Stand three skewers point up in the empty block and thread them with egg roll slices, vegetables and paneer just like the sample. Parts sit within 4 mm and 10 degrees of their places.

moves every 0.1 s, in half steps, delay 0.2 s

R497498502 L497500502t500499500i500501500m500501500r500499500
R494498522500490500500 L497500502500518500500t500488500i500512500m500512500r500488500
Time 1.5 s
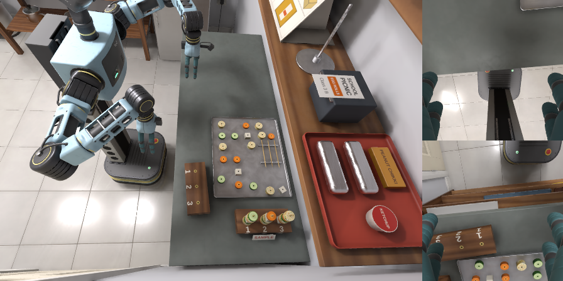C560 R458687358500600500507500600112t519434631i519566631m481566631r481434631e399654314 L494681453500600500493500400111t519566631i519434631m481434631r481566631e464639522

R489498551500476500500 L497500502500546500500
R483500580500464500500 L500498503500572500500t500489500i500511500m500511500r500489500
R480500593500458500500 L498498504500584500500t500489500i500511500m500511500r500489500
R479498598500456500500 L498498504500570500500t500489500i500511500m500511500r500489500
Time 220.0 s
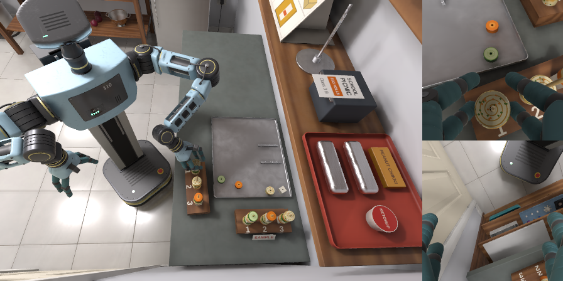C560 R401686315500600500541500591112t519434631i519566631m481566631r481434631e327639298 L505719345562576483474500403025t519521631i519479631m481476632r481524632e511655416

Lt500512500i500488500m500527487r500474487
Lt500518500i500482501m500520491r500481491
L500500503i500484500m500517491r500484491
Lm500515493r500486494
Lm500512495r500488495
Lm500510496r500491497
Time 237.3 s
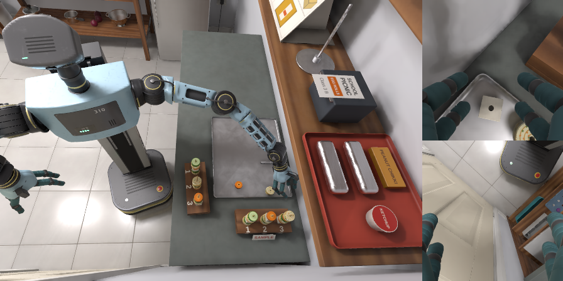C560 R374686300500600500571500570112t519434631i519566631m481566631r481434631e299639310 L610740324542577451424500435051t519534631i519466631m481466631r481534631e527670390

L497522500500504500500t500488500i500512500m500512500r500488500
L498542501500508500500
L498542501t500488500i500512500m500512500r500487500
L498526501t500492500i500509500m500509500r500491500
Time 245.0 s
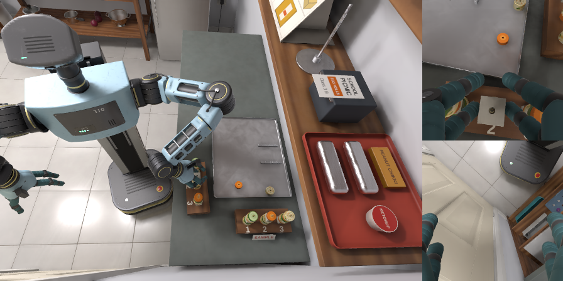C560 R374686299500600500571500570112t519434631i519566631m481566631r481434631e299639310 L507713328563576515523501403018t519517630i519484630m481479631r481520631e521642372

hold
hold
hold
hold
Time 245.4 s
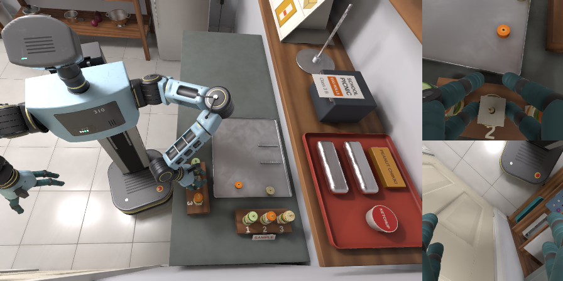C560 R374686299500600500571500570112t519434631i519566631m481566631r481434631e299639310 L508719327563577515523500403018t519517630i519484630m481479631r481520631e520644370

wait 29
Lt500501500i500499500m500503499r500497499
Lt500508501i500491501m500496500r500505500
Lt500518501i500481501m500486501r500515501
Lt500521500i500478500m500481500r500519500
Li500483500m500484500
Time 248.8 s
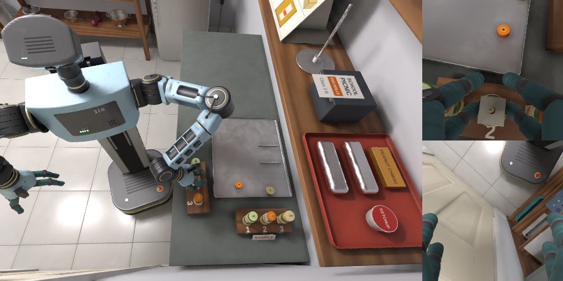C560 R374686299500600500571500570112t519434631i519566631m481566631r481434631e299639310 L508719327562577515523500403021t519519631i519482630m481479631r481521631e520644370

hold
hold
hold
L500496503
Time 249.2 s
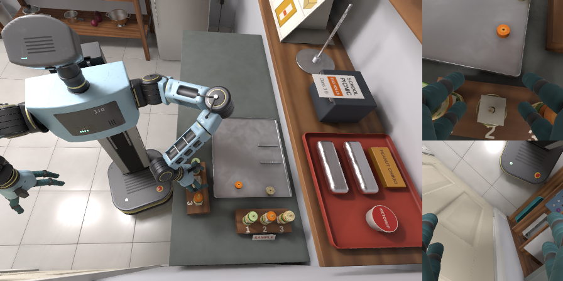C560 R374686299500600500571500570112t519434631i519566631m481566631r481434631e299639310 L508719327562577515523500403061t519539631i519462631m481461631r481538631e520644370

L500490503
L504470502
L511438504
L529414505500502500500
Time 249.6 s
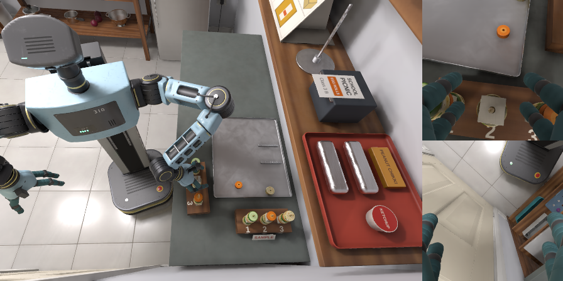C560 R374686299500600500571500570112t519434631i519566631m481566631r481434631e299639310 L508719327562577515523500403063t519540631i519460631m481460631r481539631e520644370

L559416508500506500500
L588442506499514498500
L605484503499528498500
L609518498500538497500e526558593
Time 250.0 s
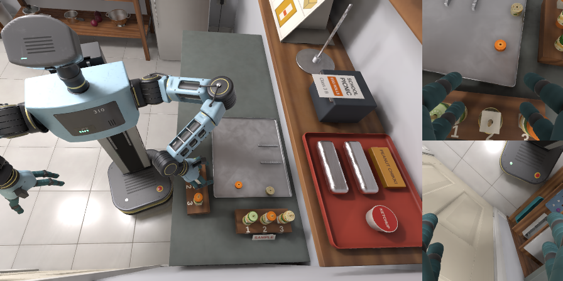C560 R374686299500600501571500570112t519434631i519566631m481566631r481434631e299639310 L514706328562577513521500402064t519540631i519460631m481460631r481539631e522641378

L605538496500546497500e519572591
L599544495500548497500e513580593
L593544497500548497500e503570590
L589542498499548498500e497560585
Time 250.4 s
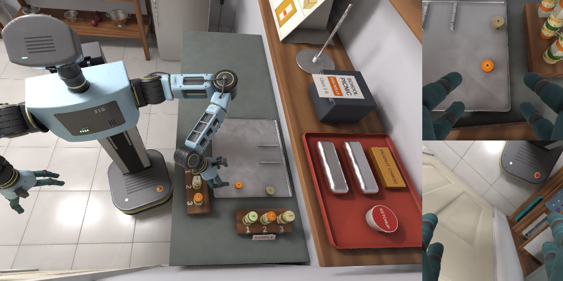C560 R374686299500600501571500570112t519434631i519566631m481566631r481434631e299639310 L532708327564577500500500400064t519540631i519460631m481460631r481539631e526649394

L584540499499548498500
L583540497499550498500
L580540497499550498500
L580540497499550498500
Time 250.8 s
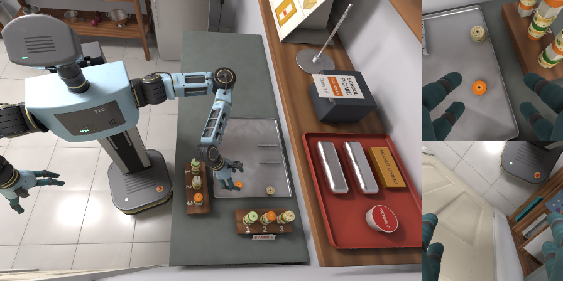C560 R374686300500600500571500570112t519434631i519566631m481566631r481434631e299639310 L547716326561577483472500404064t519540631i519460631m481460631r481540631e526660408

L579540498499548498500
L579540498499548498500
L580542497499548498500
L580542497497550500500
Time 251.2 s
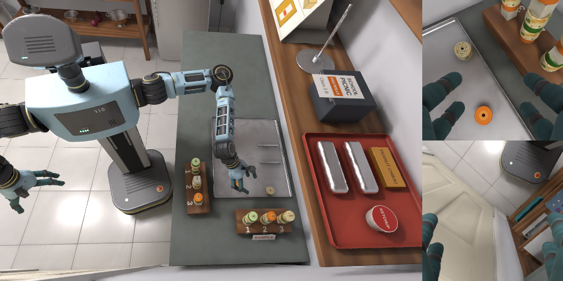C560 R374686299500600500571500570112t519434631i519566631m481566631r481434631e299639310 L560722324554577467447500415064t519540631i519460631m481460631r481540631e524664417

L583544497497550500500
L586544498497548500500
L592546498499548498500
L596544498499546498500
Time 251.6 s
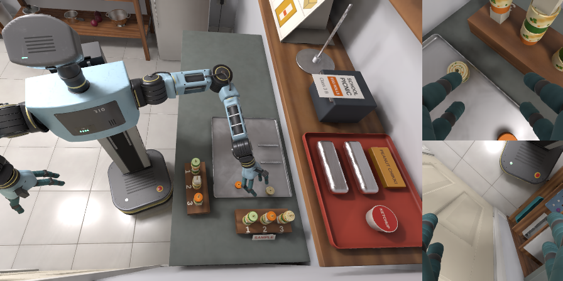C560 R374686300500600500571500570112t519434631i519566631m481566631r481434631e299639310 L574730323541578452425500434064t519540631i519460631m481460631r481540631e523665418

L598542496498542497500
L584534494496534495500
L554520495
hold
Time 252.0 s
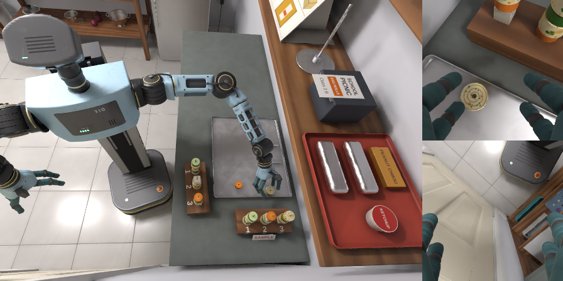C560 R374686299500600500571500570112t519434631i519566631m481566631r481434631e299639310 L589738323527578443410499456064t519540631i519460631m481460631r481540631e526663407

L506500498499502498500
L498498501
hold
L498498501
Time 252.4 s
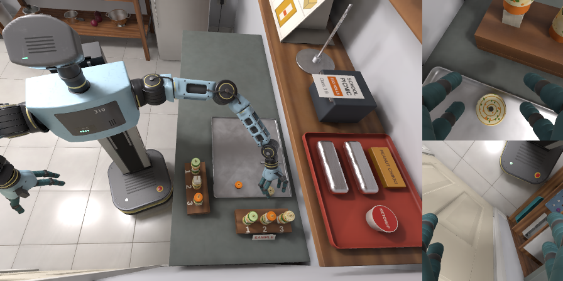C560 R374686300500600500571500570112t519434631i519566631m481566631r481434631e299639310 L594740322524577441408500462064t519540631i519460631m481460631r481540631e527665400

L498500501t500496500i500504500m500504500r500496500
L498518501t500488500i500512500m500512500r500488500
L500540503t500488500i500512500m500512500r500488500
L501542502t500488500i500512500m500512500r500488500
Li500508500m500508500
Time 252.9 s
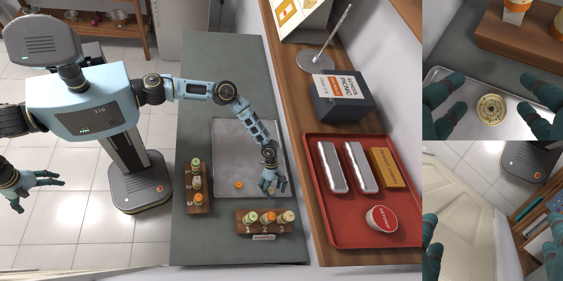C560 R374686300500600500571500570112t519434631i519566631m481566631r481434631e299639310 L594742322524577441408500462051t519533631i519466631m481466631r481534631e527665399

Lt500497500i500506499m500506499r500494499
Lt500498500i500505499m500505499r500495499
Lt500497500i500505499m500506499r500494499
Li500503499m500505499
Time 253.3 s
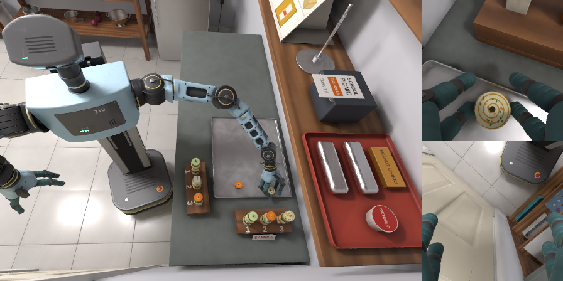C560 R374686299500600500571500570112t519434631i519566631m481566631r481434631e299639310 L595747322524577441408500462033t519525631i519475631m481474631r481526631e527668396

hold
hold
L497496500
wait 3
L496468501
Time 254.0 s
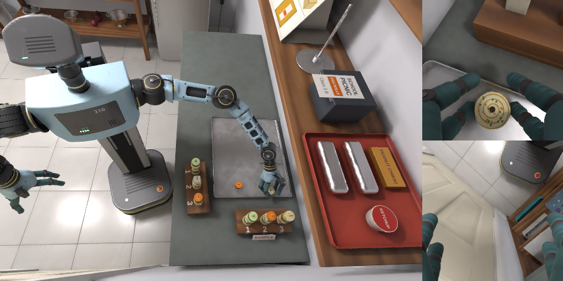C560 R374686300500600500571500570112t519434631i519566631m481566631r481434631e299639310 L594746322524577441408500462026t519522631i519479630m481474631r481526631e527668396

L496438501500498500500
L497402502500490500500
L494382502500482500500
L484372499500476500500
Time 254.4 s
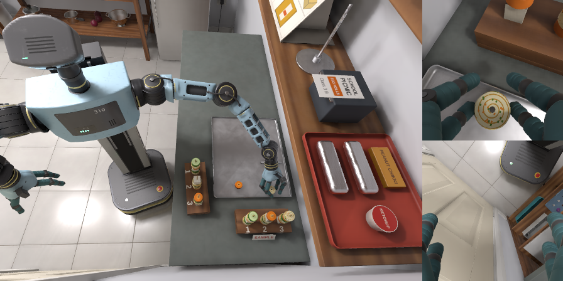C560 R374686299500600500571500570112t519434631i519566631m481566631r481434631e299639310 L594741322525577441408500461026t519522631i519479630m481474631r481526631e527666398

L470370497500472500500
L451376495500468500500
L433386491499466498500
L409406486499464498500
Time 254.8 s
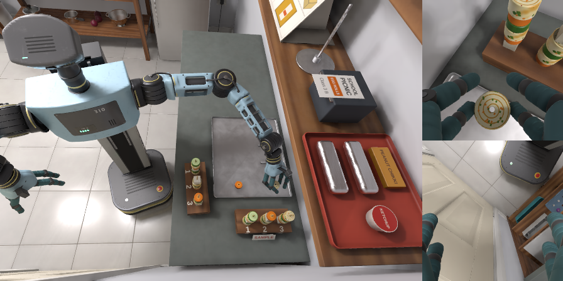C560 R374686300500600500571500570112t519434631i519566631m481566631r481434631e299639310 L591720322532577445414500449026t519522631i519479630m481474631r481526631e526661408

L391428485499464498500
L377450483500462500500
L368466482500462500500
L366480481500462500500
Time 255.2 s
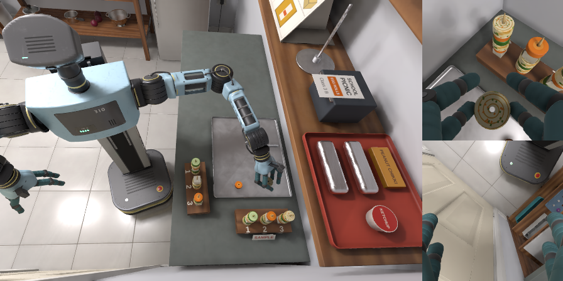C560 R374686300500600500571500570112t519434631i519566631m481566631r481434631e299639310 L574704319545576454428500430026t519522631i519479630m481474631r481526631e524663417

L363490481500462500500
L363496481501462502500
L361500482501464502500
L361502482501464502500
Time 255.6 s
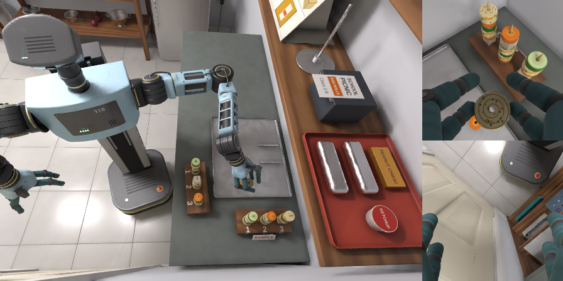C560 R374686299500600500571500570112t519434631i519566631m481566631r481434631e299639310 L555701316554576463443500418026t519522631i519479630m481474631r481526631e525661414

L361502482501464502500e508456391
L361502482501466502500e497450374
L361502482503466500500
L362502484504468502500
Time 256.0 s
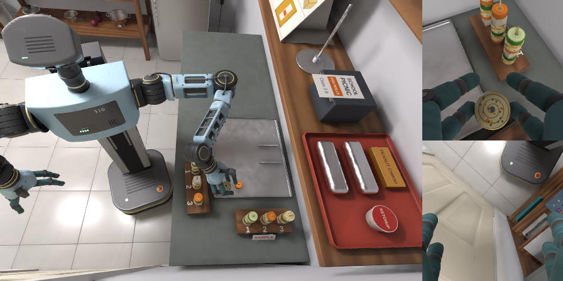C560 R374686299500600500571500570112t519434631i519566631m481566631r481434631e299639310 L532701313560576475462499407026t519522631i519479630m481474631r481526631e527656401

L362504484504470502500
L374502485502476503500e455468374
L390504488502480503500e452466393
L427502493e461470429
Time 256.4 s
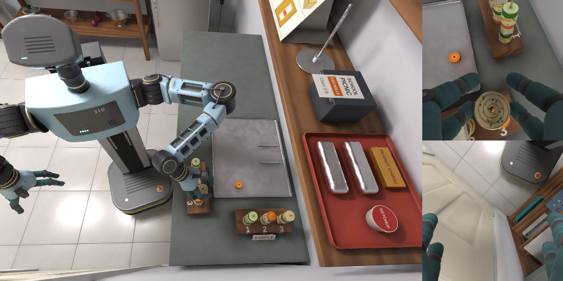C560 R374686299500600500571500570112t519434631i519566631m481566631r481434631e299639310 L510701310564576486480499402026t519522631i519479630m481474631r481526631e524648378

L460502500501494502500
hold
hold
hold
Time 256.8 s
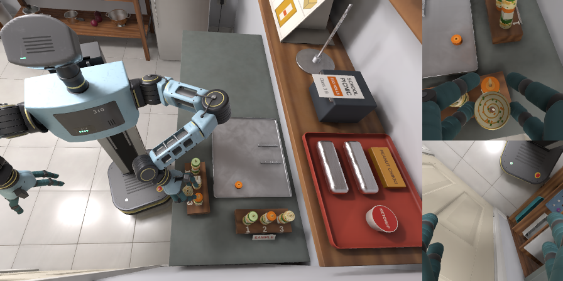C560 R374686299500600500571500570112t519434631i519566631m481566631r481434631e299639310 L498701308564576491487500401026t519522631i519479630m481474631r481526631e518643365

hold
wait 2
L501502502
L502502503
hold
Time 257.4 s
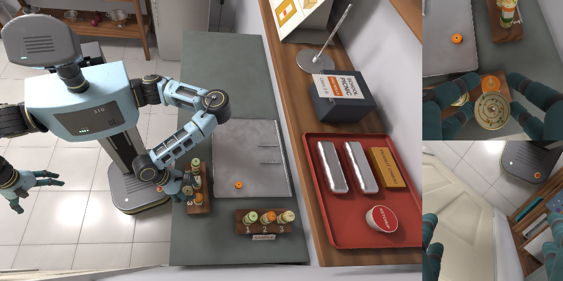C560 R374686299500600500571500570112t519434631i519566631m481566631r481434631e299639310 L498702309564576491487500401026t519522631i519479630m481474631r481526631e518643364

hold
hold
L533498500
L563498497
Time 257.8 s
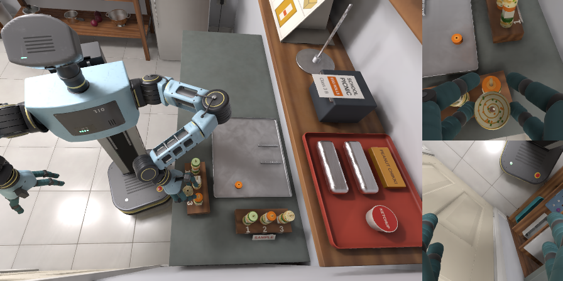C560 R374686299500600500571500570112t519434631i519566631m481566631r481434631e299639310 L499702309564576491487500401026t519522631i519479630m481474631r481526631e518644365

L570500497
L553502497500500500500
L527506499
L510512500
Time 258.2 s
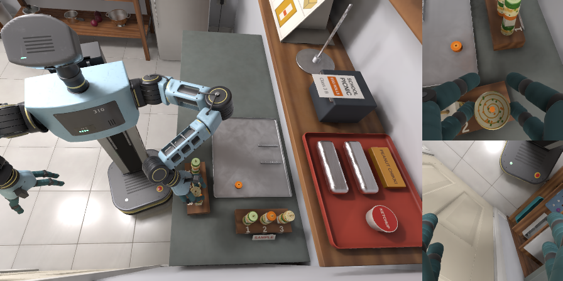C560 R374686299500600500571500570112t519434631i519566631m481566631r481434631e299639310 L507702308564577492487500401026t519522631i519479630m481474631r481526631e520645369

L500522503
L497534502
L497548502
L500558500
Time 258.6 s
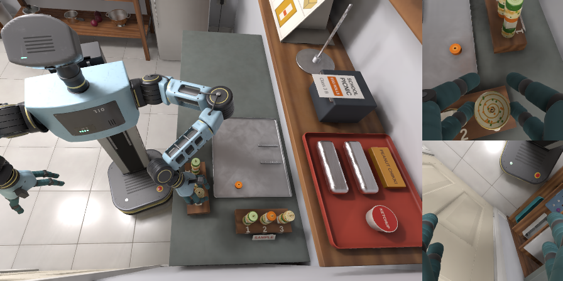C560 R374686299500600500571500570112t519434631i519566631m481566631r481434631e299639310 L510705308564576492487500401026t519522631i519479630m481474631r481526631e521646371

L500552500
L498536501
hold
L500506503
